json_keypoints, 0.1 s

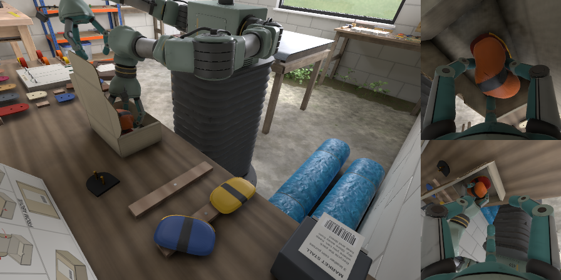R 524 -109 1030, 1 37 -93, -80 -55 -23, 73, tips 0 -44 147, 39 22 147, -39 23 147. L 518 42 849, 20 1 -98, 98 1 20, 54, tips 0 35 147, 30 -18 147, -30 -17 147. Base. Camera 768 664 1242, -59 -55 -59, -71 70 6
{"right": {"points": [522.5, -154.2, 1141.6, 561.6, -83.9, 1041.1, 487.0, -134.9, 1019.4], "thumb": [0.0, -44.3, 146.7], "index": [38.5, 22.2, 146.5], "middle": [-38.6, 22.5, 146.6]}, "left": {"points": [494.1, 41.1, 966.1, 554.0, 42.4, 855.8, 481.6, 41.3, 841.2], "thumb": [0.0, 35.1, 146.6], "index": [29.9, -18.0, 146.9], "middle": [-30.3, -17.3, 146.7]}, "base": [0.0, 0.0, 0.000]}

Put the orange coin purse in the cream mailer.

{"right": {"points": [522.1, -154.5, 1141.7, 561.3, -84.1, 1041.3, 486.6, -135.1, 1019.5], "thumb": [0.0, -44.5, 146.1], "index": [38.3, 22.6, 146.2], "middle": [-38.5, 22.4, 147.2]}, "left": {"points": [493.9, 42.0, 951.8, 556.5, 42.7, 842.2, 479.9, 41.4, 826.3], "thumb": [0.0, 39.1, 146.6], "index": [33.9, -19.0, 146.9], "middle": [-34.3, -19.3, 146.7]}, "base": [0.2, 0.1, 0.000]}
